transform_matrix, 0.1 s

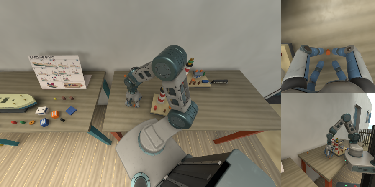R 362 -71 56, 0 0 -100, 100 -6 0, 43, tips 0 -31 157, 31 0 157, 0 31 157, -32 0 158. Base. Head -35 54. Camera -1 121 755, 48 -34 -81, -58 -82 0
matrix: 0.063 0.998 0.000 0.362 0.998 -0.063 -0.005 -0.071 -0.004 0.000 -1.000 0.056; gripper: 0.043; thumb: 0.000 -0.031 0.157; index: 0.031 0.000 0.157; middle: 0.000 0.031 0.157; ring: -0.032 0.000 0.158
base: 0.000 0.000 0.000
head: -0.616 0.948

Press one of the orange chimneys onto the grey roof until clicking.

matrix: 0.063 0.998 0.000 0.363 0.998 -0.063 -0.005 -0.072 -0.004 0.001 -1.000 0.042; gripper: 0.036; thumb: 0.000 -0.027 0.157; index: 0.027 0.000 0.157; middle: 0.000 0.027 0.157; ring: -0.027 0.000 0.158
